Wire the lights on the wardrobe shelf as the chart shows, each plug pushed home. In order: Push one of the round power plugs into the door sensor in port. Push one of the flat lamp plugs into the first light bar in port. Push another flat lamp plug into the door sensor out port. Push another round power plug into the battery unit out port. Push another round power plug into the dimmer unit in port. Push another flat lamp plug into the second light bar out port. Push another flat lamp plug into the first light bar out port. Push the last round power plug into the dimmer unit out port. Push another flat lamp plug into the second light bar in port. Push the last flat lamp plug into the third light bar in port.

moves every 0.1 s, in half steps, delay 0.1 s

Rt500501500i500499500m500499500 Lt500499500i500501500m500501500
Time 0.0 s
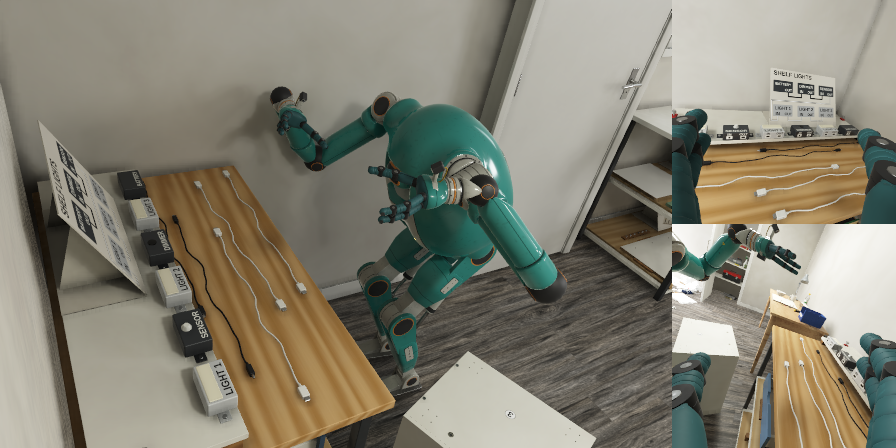C536 R502686617535508406417456466126t500425646i512574647m488574647e516744694 L546662511401508488487484598126t500575645i512426647m488426647e655709504

Rt500509500i500491500m500491500 Lt500491500i500509500m500509500
R500498500t500512500i500488500m500488500 L500498500t500488500i500512500m500512500
Rt500511500i500489500m500489500 Lt500489500i500511500m500511500
Rt500508499i500490499m500490499 Lt500491500i500511500m500511500
Rt500507500i500489500m500489500 Lt500493500i500511500m500511500
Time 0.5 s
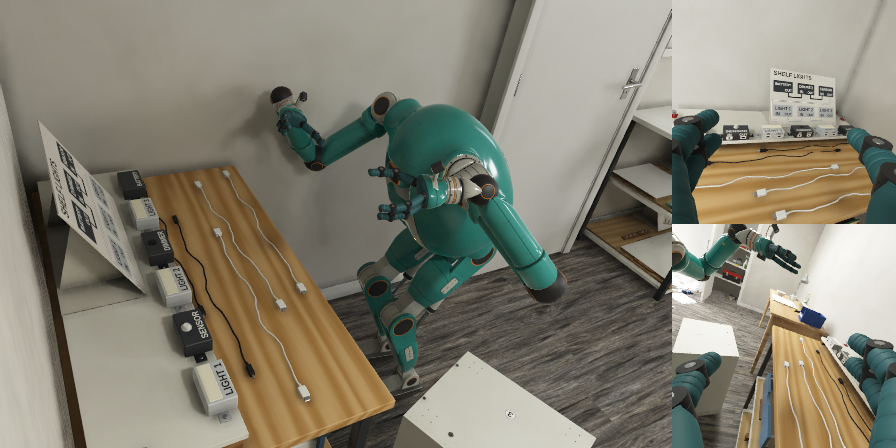C536 R502686617535508406417456466109t500436646i512562647m488562647e516744694 L546661511401508488487484598110t500564646i512437647m488437647e655709504

Rt500506500i500489500m500489500 Lt500494500i500511500m500511500
Rt500506500i500488500m500488500 Lt500494500i500511500m500511500
Rt500507500i500489500m500489500 Lt500494500i500511500m500511500
Rt500508500i500489500m500489500 Lt500493500i500511500m500511500
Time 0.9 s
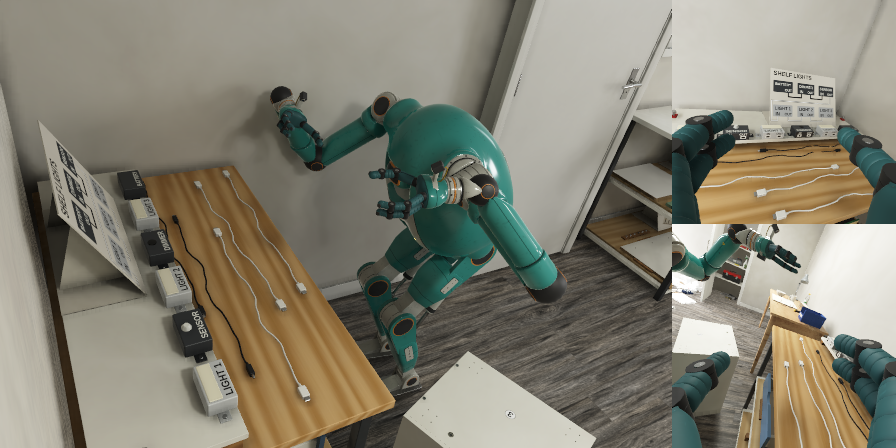C536 R502686617535508406417456466089t500444646i512550647m488550647e516744694 L546661511401508488487484598089t500556646i512450647m488450647e655709504

R500498496501500502500t500508500i500488500m500488500 Lt500492500i500511500m500511500
R505494485500498504500t500508500i500488500m500488500 Lt500491500i500512500m500512500
R510488475497496510500t500509500i500488500m500488500e486488490 Lt500491500i500512500m500512500
R514484463497494514500t500509500i500488500m500488500e481482488 Lt500491500i500512500m500512500
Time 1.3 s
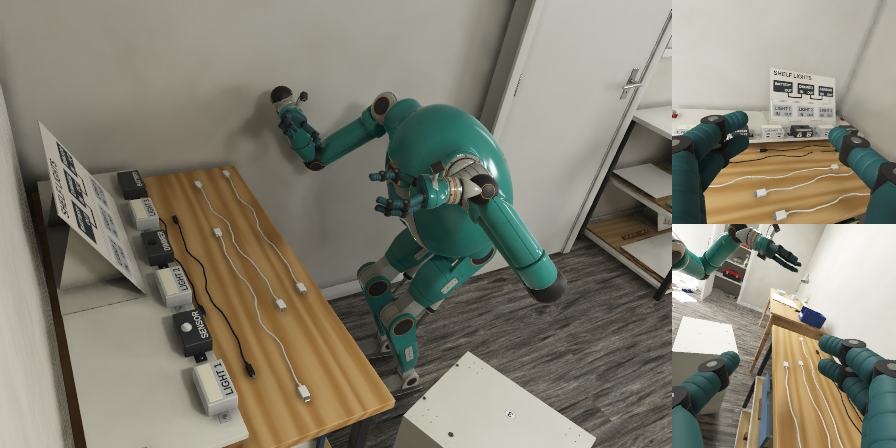C536 R503685615535508407418455465066t500453646i512536647m488536647e515744693 L546661511401508488487484598068t500547646i512463647m488463647e655709504

R520480452498492518500t500510500i500488500m500488500e474474482 Lt500491500i500513500m500513500
R528476443497490520500t500512500i500494500m500494500e470468477 Lt500489500i500506500m500506500
R533476434495488526500t500512500i500494500m500494500e467462474 Lt500488500i500506500m500506500
R539476428494488530500t500513500e463456471 Lt500487500i500504500m500504500
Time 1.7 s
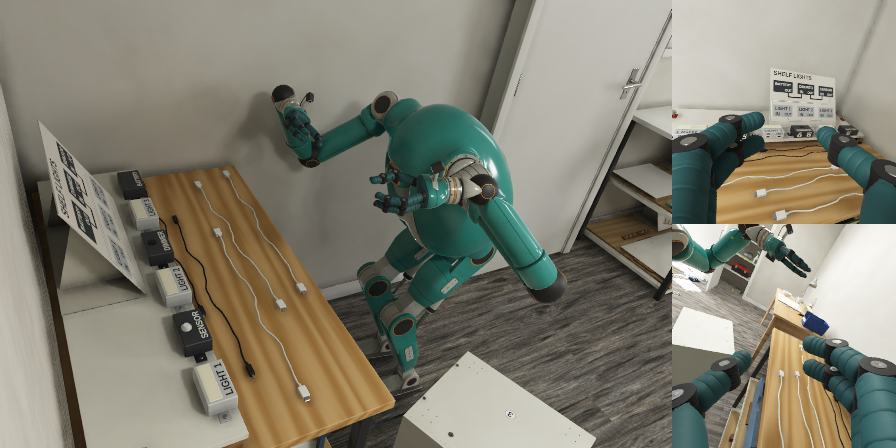C536 R507681605539511409427444462042t500464646i512523647m488523647e510738689 L546661511401508488487484598043t500536646i512476647m488476647e655709504

R546478423496488534500t500503499i500497499m500497499e461448470 Lt500496499i500503499m500503499
R551482421494488536500t500515495i500487496m500487496e462442467 Lt500485495i500513496m500513496
R555486419493486539500t500505500i500499500m500499500e464436467 Lt500495500i500501500m500501500
R560494420495486543500t500514496i500491497m500491497e464430467 Lt500485496i500510497m500510497
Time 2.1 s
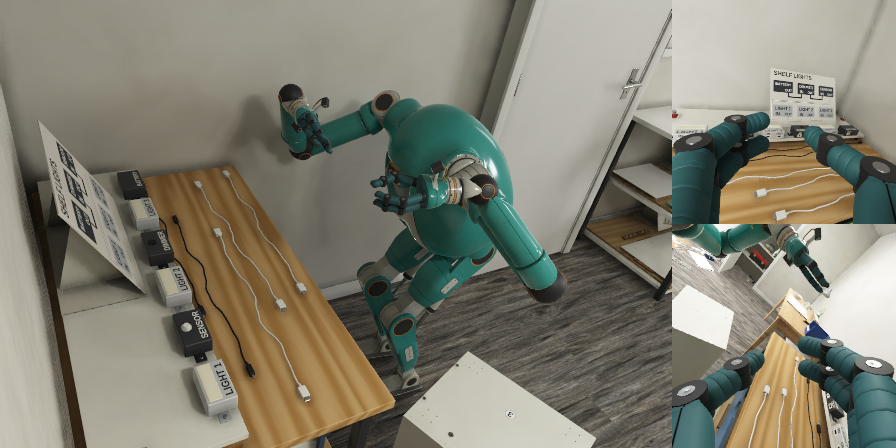C536 R517677588545518412447426458026t500475645i512518646m488518646e501727682 L546661511401508488487484598027t500525645i512481646m488481646e655709504

R561502424494488545500t500498502i500506502m500506502e467426470 Lt500502502i500495502m500495502
R559508429494488545500e472424470
R554516433492486548500i500506502m500506502e476418471 Lt500506502
R547524437493486550500e481416473
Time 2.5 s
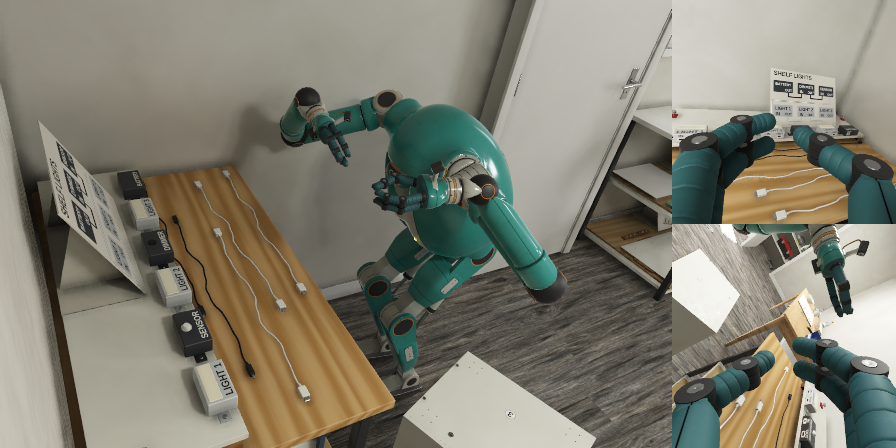C536 R530677572546530416480412458019t500482644i512517646m488517646e494710675 L546661511401508488487484598018t500519645i512483646m488483646e655709504

R542530446493488550500e485416478
R532534454493488550500e490418480
R519536461494488547500e494422483
R511536466494490545500e498424488
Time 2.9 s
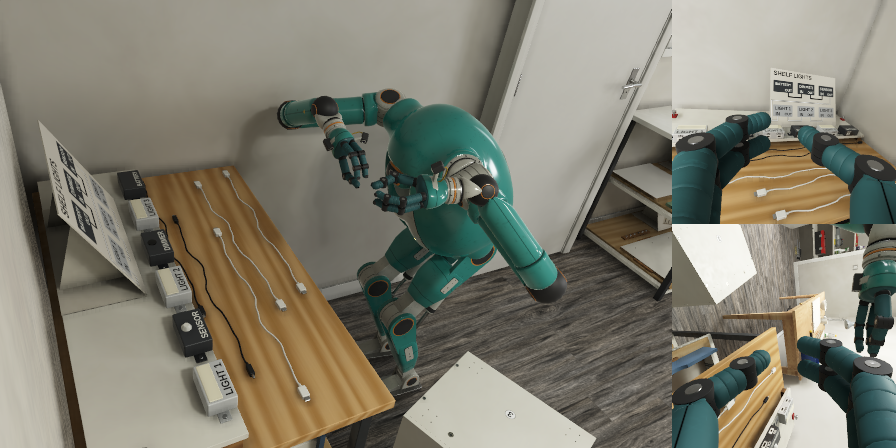C536 R539684559541542419518409462023t500479645i512519647m488519647e491692670 L546661511401508488487484598024t500521645i512480647m488480647e655709504

R502536471495492543500e501428491
R496532478496490540500e503432492
R490530485497492537500e504440499
R485524489496492534500e507444497
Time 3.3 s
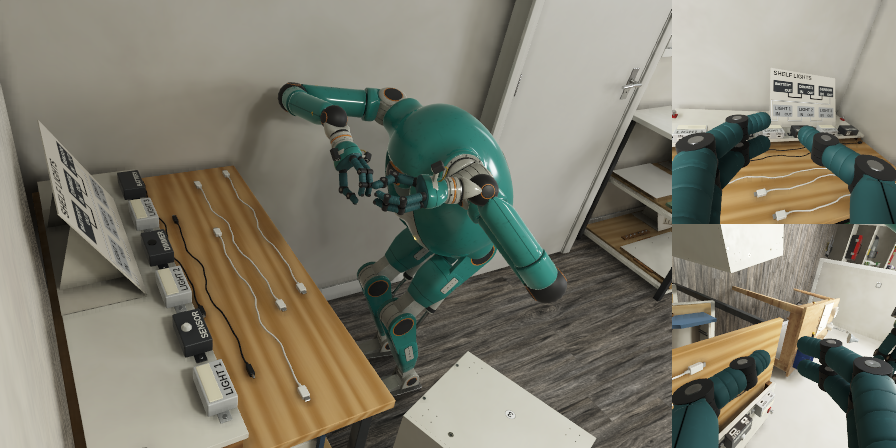C536 R540692553532551420550419469023t500479645i512519647m488519647e491676667 L546662511401508488487484598024t500521645i512480647m488480647e655709504

R484518491496492529500e507454497
R485516493498496524500e506464498
R486512497498498518500e506470500
R489506498499498513500e504480500
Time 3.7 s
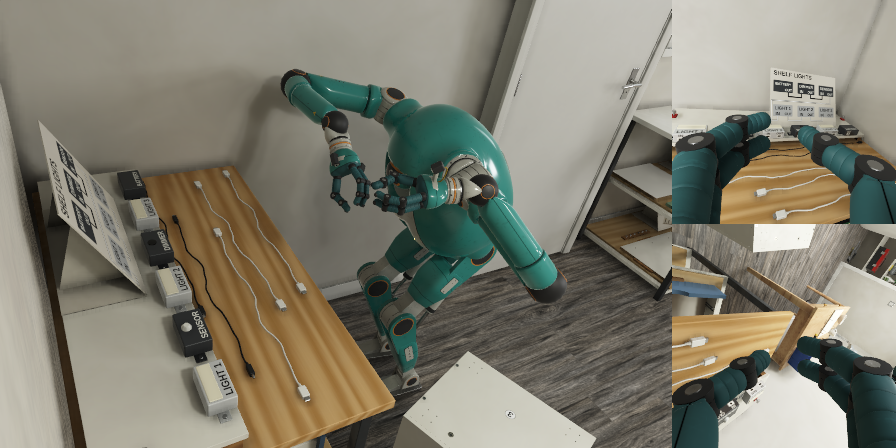C536 R536697551524555420568432474023t500479645i512519647m488519647e492666666 L546662511401508488487484598024t500521645i512480647m488480647e655709504

R494506500501498508500e504486499
hold
hold
hold
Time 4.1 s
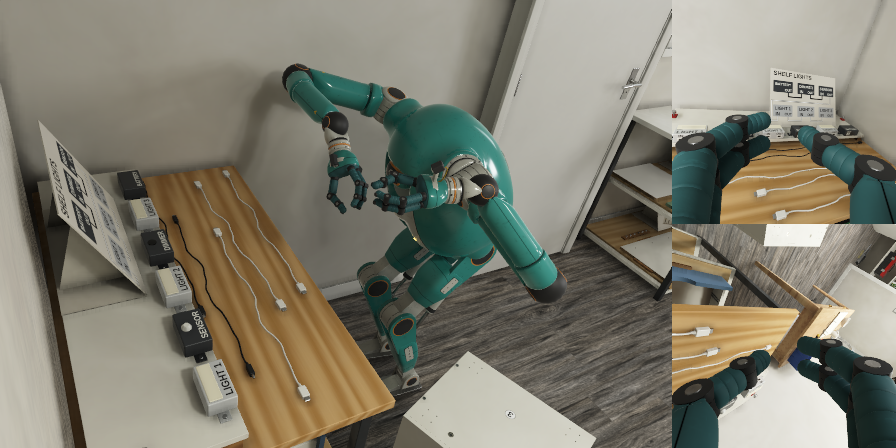C536 R534698551521556420573437475023t500479645i512519647m488519647e493663667 L546661511401508488487484598024t500521645i512480647m488480647e655709504

hold
L499502503502502499500
L495502508504504500500
L490504514508508499500
L488506519513510500500
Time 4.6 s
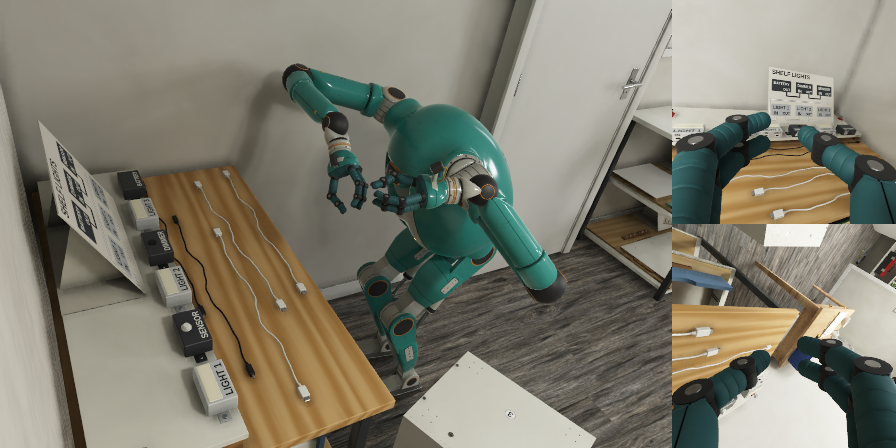C536 R534698551521556420573437475023t500479645i512519647m488519647e493663667 L546662512401508490489482598024t500521645i512480647m488480647e655709504

L484508525516514498500
L480510533521518499500
L481510539525520497500
L480510544528522496500
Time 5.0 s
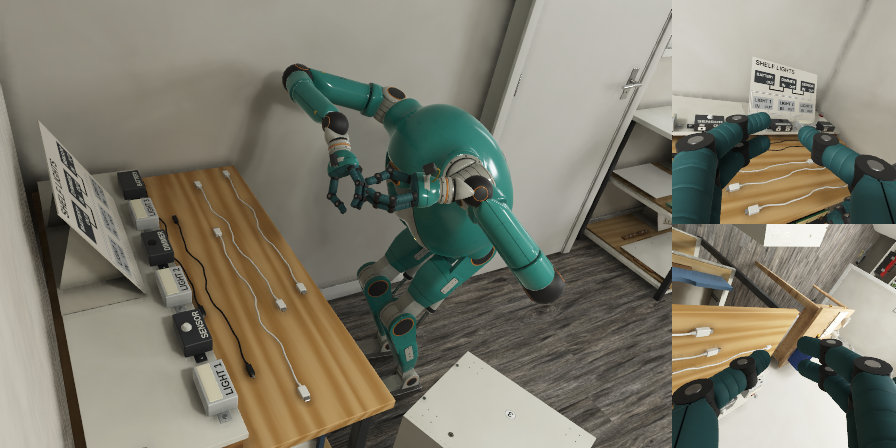C536 R534698551521556420573437475023t500479645i512519647m488519647e493663667 L542663518400509501499470595024t500521645i512480647m488480647e653708502

L478510549533524496500
L477510553537526495500
L478508555542528493500
L481504556548528491500e479492489
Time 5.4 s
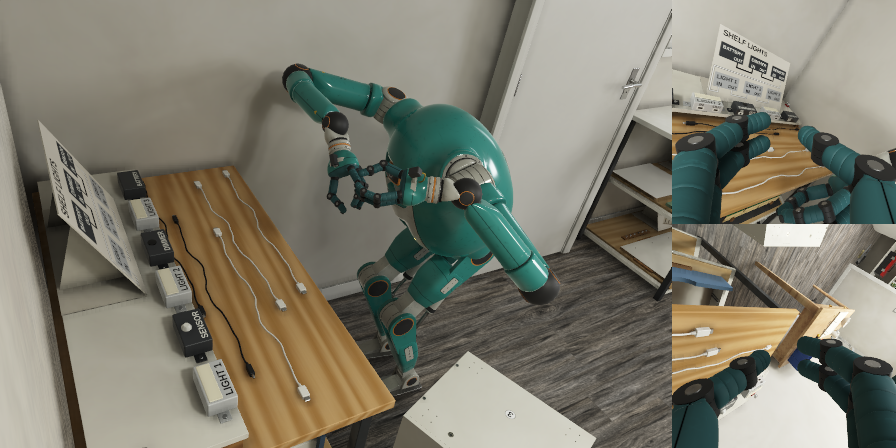C536 R534698551521556420573437475023t500479645i512519647m488519647e493663667 L537666529403509521513448584024t500521645i512480647m488480647e649708500

L483502556551528489500e481490490
L482500554555528486500e479488489
L481498552558528483500e470492488
L479496546561528479500e472490487
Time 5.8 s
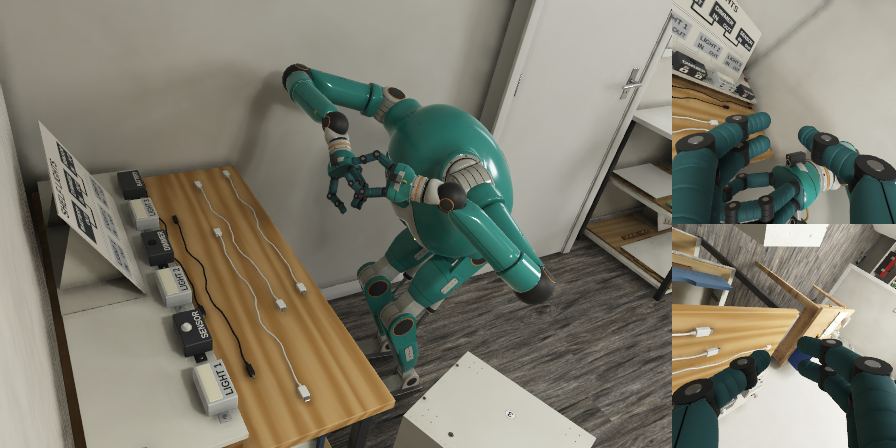C536 R535698551521556420573437475023t500479645i512519647m488519647e493663667 L533666542410504544523418553024t500521645i512480647m488480647e644705498

L478494538566526475500e474488488
L475494531569522472500e472488489
L470496522571518467500e472488489
L464498513573514462500e470484490
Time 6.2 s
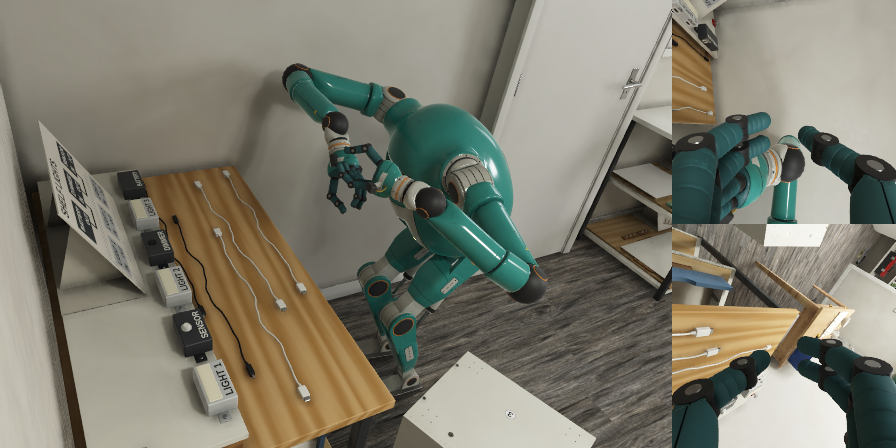C536 R534698551521556420573437475023t500479645i512519647m488519647e493663667 L528665551420493560512401503024t500521645i512480647m488480647e638703495

L458504501574510459500e473482491
L450514491577506454500e473480491
L442526481577502450500e473476491
L437540470576496448500e476474492
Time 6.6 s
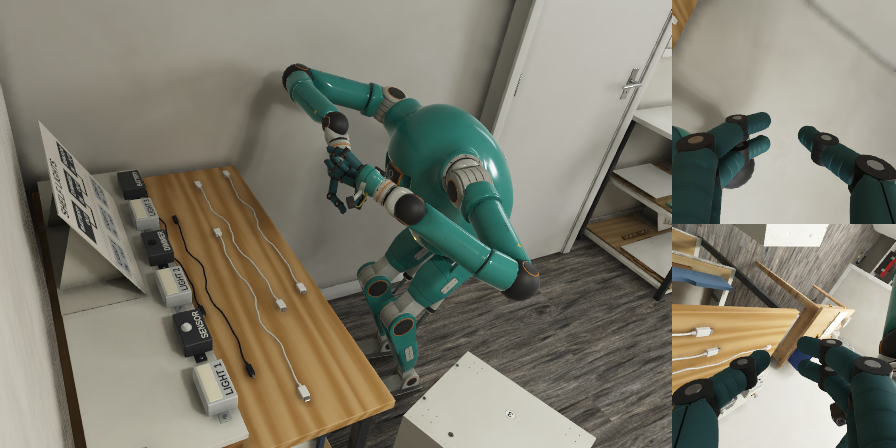C536 R535698551521556420573437475023t500479645i512520647m488519647e493663667 L519666551421482559480417448024t500521645i512480647m488480647e631699493

L436556460575490444500
L436574449574484440500
L441586445569478440500
L455582453556476445500e482466496
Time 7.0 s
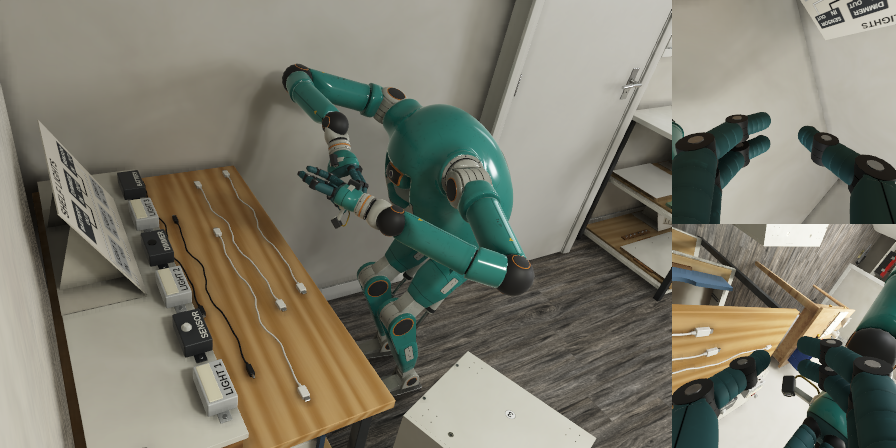C536 R534698551521556420573437475023t500479645i512519647m488519647e493663667 L505678543411488544461472412024t500521645i512480647m488480647e626694492

L470560471537478456500
L484542487519480465500e484454497
L494534496507484467500e487456499
L504536499502486465500e486454503
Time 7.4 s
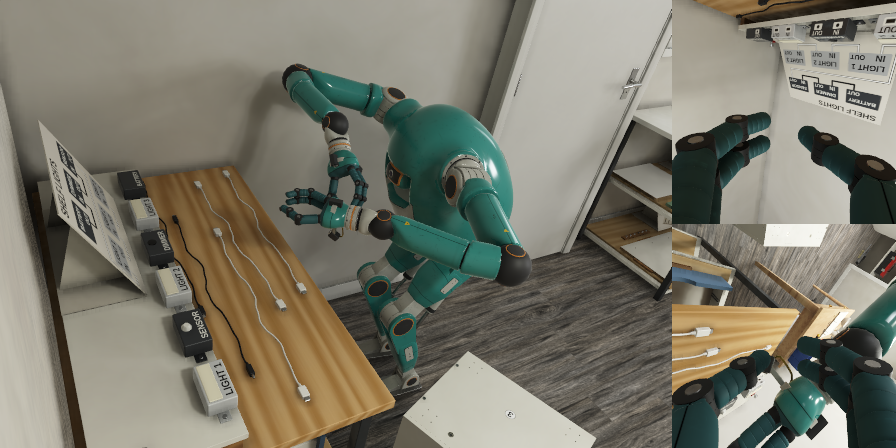C536 R535698551521556420573437475023t500479645i512519647m488519647e493663667 L497693535404509527474513404024t500521645i512480647m488480647e622686491

L511536502497488465500e491450504
L521538505493492464500e493456505
L531530510488496464500e498456505
L537536507489496459500e496458506
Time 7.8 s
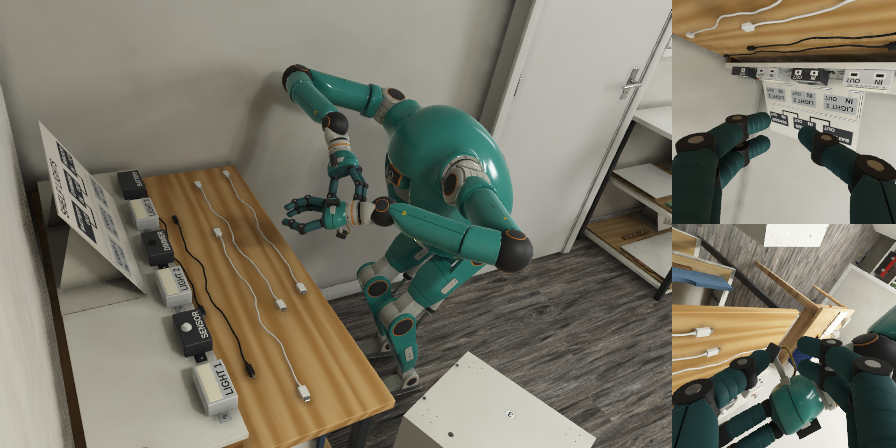C536 R534698551521556420573437475023t500479645i512520647m488520647e493663667 L499702535408534518487516402024t500521645i512480647m488480647e620676491

L532536488496490461500e492468507
L520530467504480464500e493480503
L512526459508476469500e487492500
L513524461508474471500e487498499
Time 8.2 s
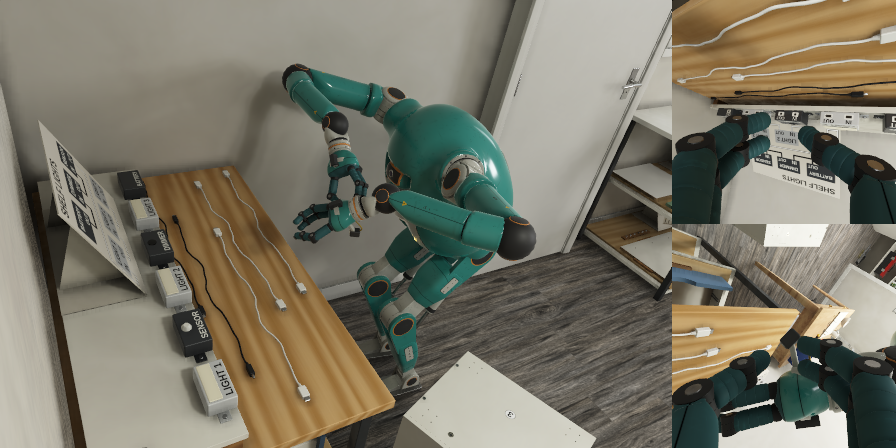C536 R535698551521556420573437475023t500479645i512520647m488520647e493663667 L506710533421560510499515401024t500521645i512480647m488480647e619669492

L517522466508476469500e485494499
L520518469508478471500e487492500
L524514472507478472500e489492500
L529514476507478472500e488490502
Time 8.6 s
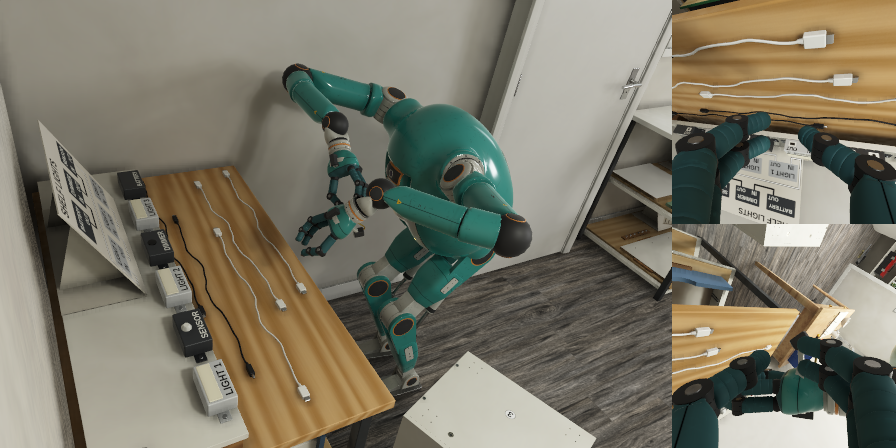C536 R534698551521556420573437475023t500479645i512520647m488520647e493663667 L510715525435576501520519404024t500521645i512480647m488480647e616668492

L531510480507480472500e490490502
L532506482507482474500e493488503
L532504488505484474500e492490501
L533502490505486474500e494492500
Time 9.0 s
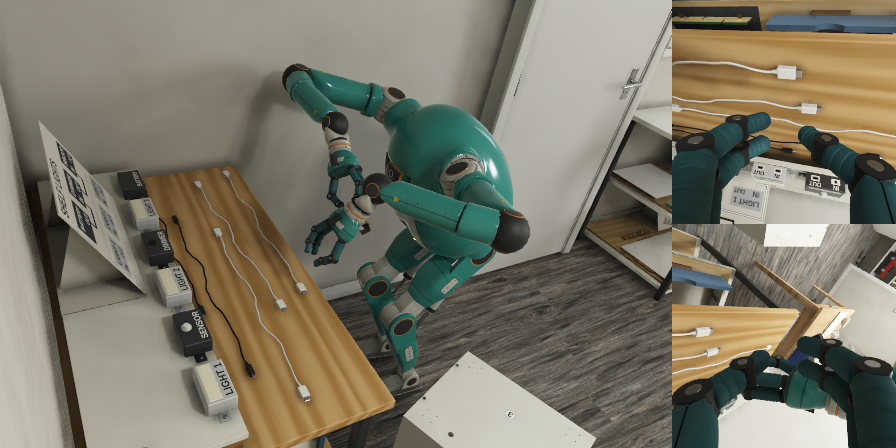C536 R534698551521556420573437475023t500479645i512520647m488520647e493663667 L518718520452588496538517409024t500521645i512480647m488480647e615665493

L533498492506486476500e494490502
L533496492504488477500e494490502
L532496494505490479500e494492502
L531496497505490479500e494490502
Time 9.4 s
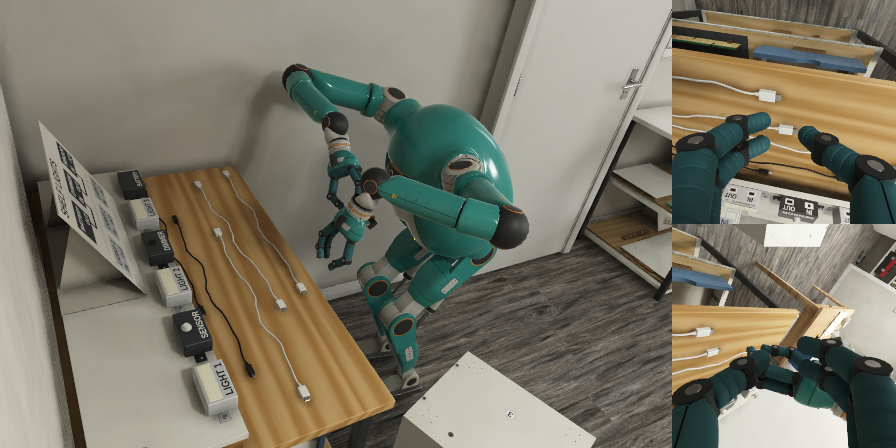C536 R534698551521556420573437475023t500479645i512520647m488520647e493663667 L525717518469595496550512414024t500521645i512480647m488480647e613663493

L531494497504490482500e497488503
L527490498504492483500
L525490499504494483500
L523492500503494484500
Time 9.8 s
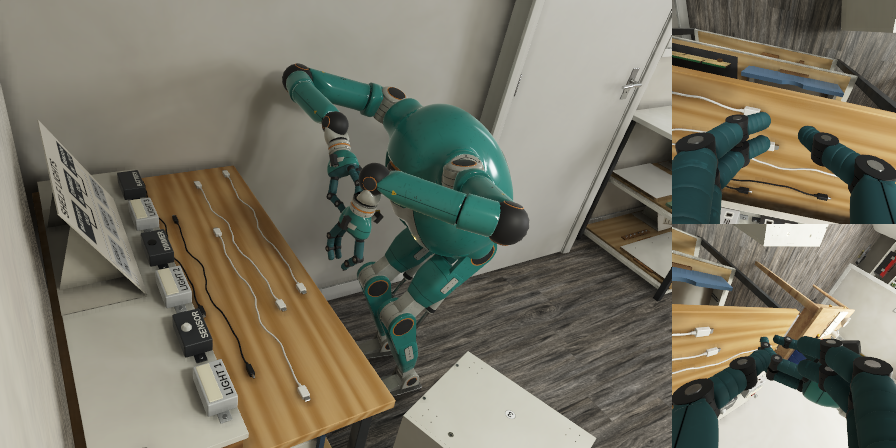C536 R534698551521556420573437475023t500479645i512520647m488520647e493663667 L533716518484599497557507418024t500521645i512480647m488480647e613661494

L522492500501494487500e499490503
L520492501502496489500
L518492502503496490500
L515494501503496492500
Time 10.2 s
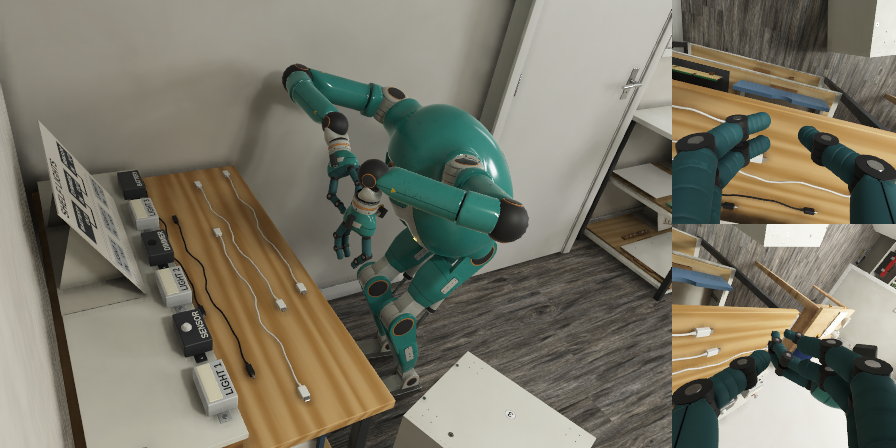C536 R534698551521556420573437475023t500479645i512520647m488520647e493663667 L538714518494600498561502421024t500521645i512480647m488480647e612660494

L511494500502498493500
L508496499500498496500
L506498500500498496500
hold
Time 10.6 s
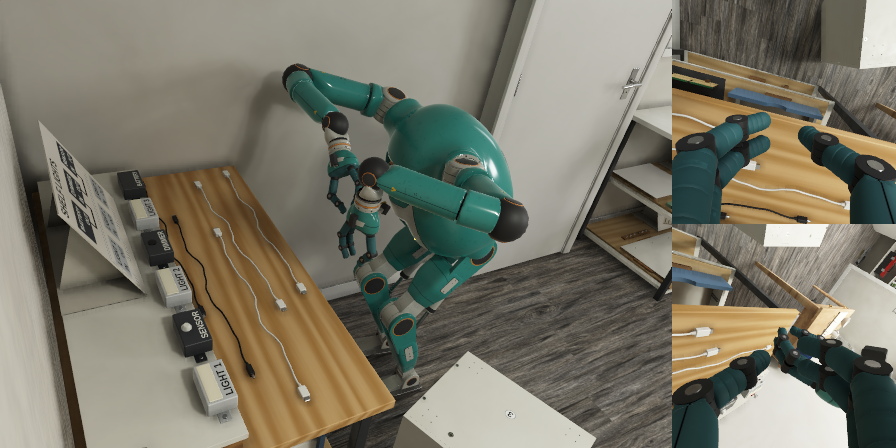C536 R534698551521556420573437475023t500479645i512520647m488520647e493663667 L540713518499600500563500422024t500521645i512480647m488480647e612660494

hold
L500500500
B502502500
B507506499
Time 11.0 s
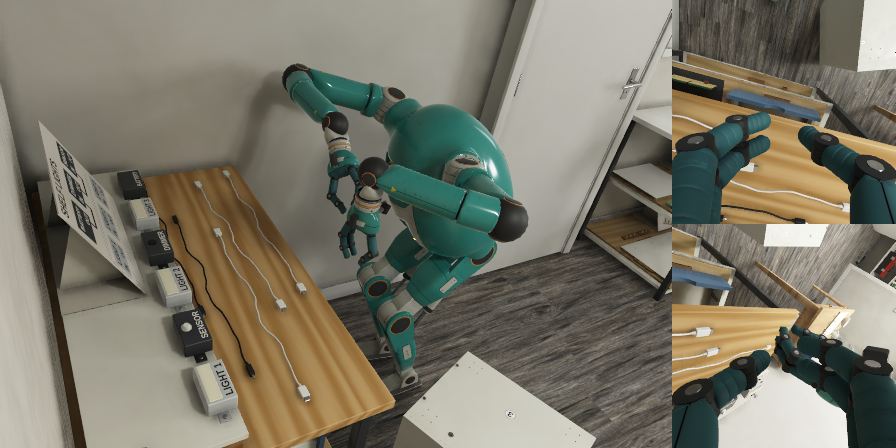C536 R534698551521556420573437475023t500479645i512520647m488520647e493663667 L541712518500600500563500422024t500521645i512480647m488480647e612660494

B514512498
B520518498
B526523498
B531527497
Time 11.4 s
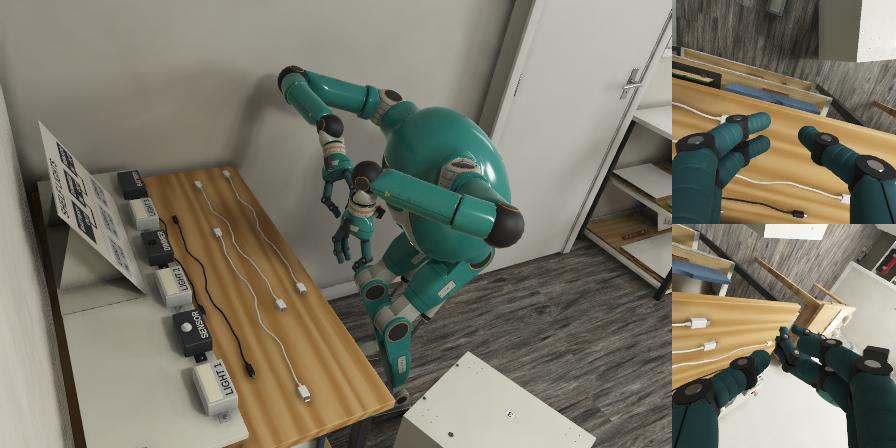C536 R530698543521556420573437474023t500479645i512520647m488520647e490663661 L536712510500600500563500422024t500521645i512480647m488480647e608660488

B535531496
B538533496
B539534496
B539535496
